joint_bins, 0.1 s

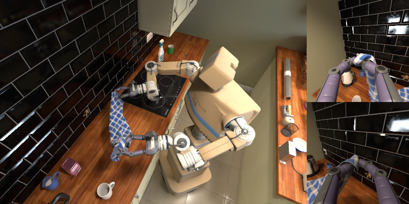R joints 81 34 -99 113 83 -80 106, 588 -253 1365, 99 -15 -7, -15 -99 0, 0, tips 0 -5 146, 0 6 147. L joints 70 0 9 95 -63 -70 142, 628 201 1533, 96 -26 -6, -26 -97 1, 0, tips 0 6 147, 0 -9 148. Torso joints 689. Camera 625 515 2165, -24 -60 -77, -94 34 3

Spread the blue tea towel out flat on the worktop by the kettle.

145 125 116 125 122 117 143 0 128 128 128 128 128 128 127 129 126 128 131 126 127 0 128 128 128 128 128 128 124
